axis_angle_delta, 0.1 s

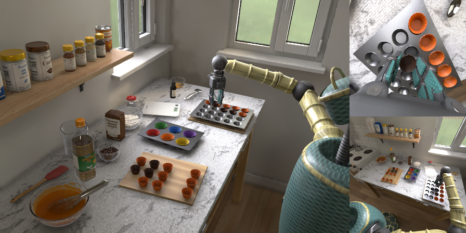R 780 -457 93, -1 1 -100, -66 -75 0, 38. Base. Camera 18 1096 913, 49 -73 -48, -82 -57 4

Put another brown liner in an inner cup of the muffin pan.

position: 0.5 -1.5 -1.0; rotation: -0.84 -0.54 0.04 0.6; gripper: 3.7
base: 0.0 0.0 0.0
